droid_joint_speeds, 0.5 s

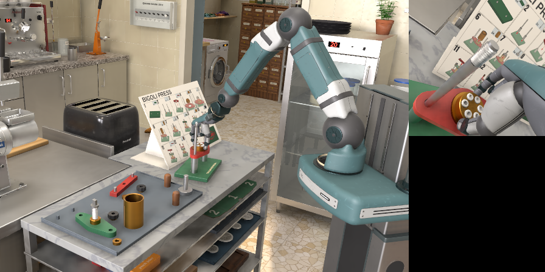R joints 60 30 115 -2 0, 348 -470 108, 0 0 -100, 50 -87 0, 28, tips 16 17 124, 16 75 125, 6 46 63. Torso joints 708. Base. Camera 754 992 670, -26 -91 -33, -96 26 6

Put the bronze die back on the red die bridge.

[0.00, 0.01, 0.01, -0.03, -0.09, 0.87, 0.000, 0.000, 0.000, 0.000, 0.000, 0.000, 0.000, 0.000, 0.000, 0.000, 0.000, 0.000, 0.000]
